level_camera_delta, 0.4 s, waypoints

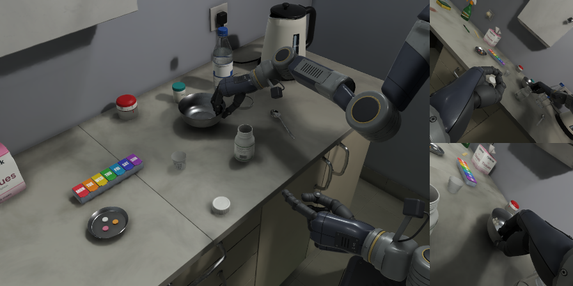R 9 669 927, -34 94 3, -94 -34 -2, 0, tips 16 39 125, 21 55 126, 4 51 125, -12 49 122, -27 50 109. L 191 578 518, -9 24 97, 100 0 9, 0, tips 33 -78 94, 29 -110 121, 5 -40 64, -10 -38 58, -22 -37 55. Camera 1475, -1 64 76, 100 2 0

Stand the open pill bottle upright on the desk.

R500504500500500500500t497515494i500490496m500499499r500499499l500498499 L500500500t500500500i500500500m500500500r500500500l500500501
